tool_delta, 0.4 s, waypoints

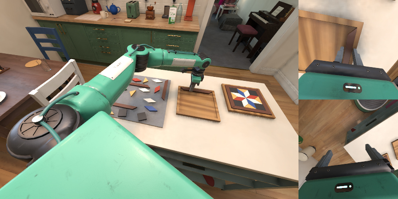R 609 270 -38, 0 100 0, -79 0 61, 110. L 293 539 567, 0 100 0, 23 0 97, 29. Base. Head 38 49. Camera 579, 0 76 65, 100 0 0

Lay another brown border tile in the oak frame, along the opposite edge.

R500500500500500500500 L551497468500500500504 B500500500 E500500
